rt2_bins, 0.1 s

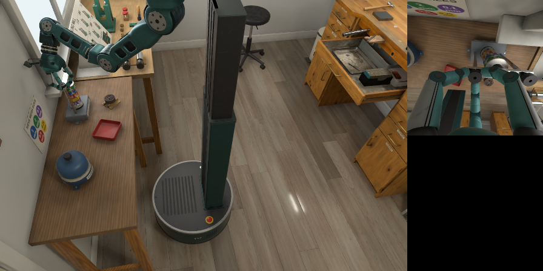R 556 -168 225, 0 0 -100, -39 -92 0, 26, tips 0 -21 152, 19 11 152, -18 11 152. Base. Camera 83 871 1048, -10 -63 -77, -99 13 2

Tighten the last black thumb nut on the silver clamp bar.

0 128 128 128 128 128 128 239 128 128 128 127 127 127 129 127 127 128 128 128
